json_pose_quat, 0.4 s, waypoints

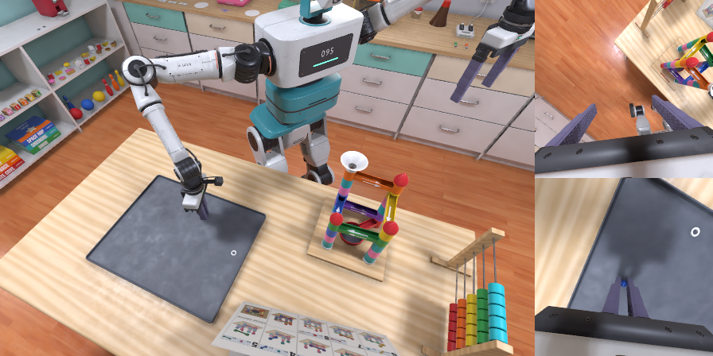R 215 -536 23, 0 0 -100, 81 -58 0, 14. L 496 245 439, 0 0 -100, 0 -100 0, 128. Base. Camera 796 -585 899, -54 30 -78, 50 87 -2
{"right": {"position": [0.215, -0.536, 0.023], "rotation": [0.001, -0.890, -0.457, 0.000], "gripper": 0.014}, "left": {"position": [0.496, 0.245, 0.439], "rotation": [0.000, 1.000, 0.001, 0.000], "gripper": 0.128}, "base": [0.000, 0.000, 0.000]}

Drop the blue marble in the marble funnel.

{"right": {"position": [0.241, -0.506, 0.144], "rotation": [0.050, -0.870, -0.483, -0.090], "gripper": 0.000}}
